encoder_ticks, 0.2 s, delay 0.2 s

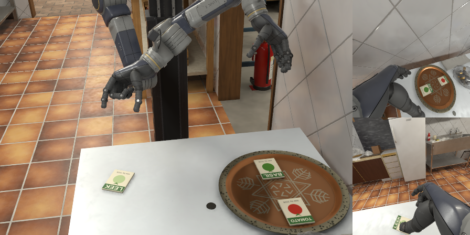R joints -26 43 -1 84 -63 -115 120, 555 -191 202, 64 -28 -71, -40 -92 0, 53, tips 15 0 124, 15 93 125, 6 43 75, -10 40 66, -22 39 60. L joints -54 72 62 123 114 90 -132, 481 238 265, 63 -35 -69, -11 -92 37, 96, tips 15 12 123, 21 -106 124, 4 -106 125, -13 -107 122, -28 -104 102. Torso joints 536. Camera 1493 -139 698, -86 9 -50, 12 99 -3
1756,2539,2038,3001,1326,738,3409,53,15,0,124,15,93,125,6,43,75,-10,40,66,-22,39,60,1429,2872,2748,3447,3343,3073,543,96,15,12,123,21,-106,124,4,-106,125,-13,-107,122,-28,-104,102,536

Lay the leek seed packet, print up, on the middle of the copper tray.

1754,2538,2041,2999,1326,742,3412,53,15,0,124,15,93,125,6,43,75,-10,40,66,-21,39,60,1430,2870,2750,3448,3347,3072,543,96,15,12,123,21,-106,124,4,-106,125,-13,-107,122,-28,-104,102,492
